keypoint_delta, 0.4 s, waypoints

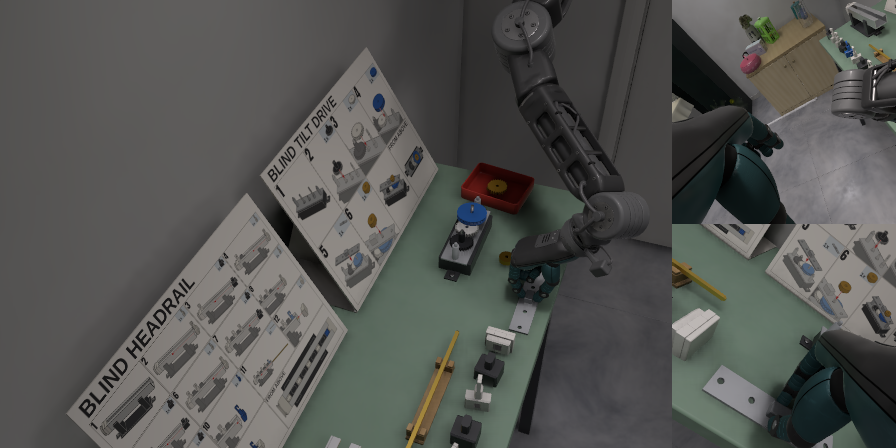R 258 957 851, 0 100 -1, -91 0 41, 3, tips 15 34 124, 16 60 125, 7 44 74, -10 40 66. L 527 680 911, 0 100 0, 25 0 97, 96, tips 15 12 123, 21 -106 124, 4 -106 125, -13 -107 122. Camera 1796, -5 67 74, 100 8 0

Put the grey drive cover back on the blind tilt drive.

R500492500496500502504500498t501508497i501493498m500500495r500500495 L500500500
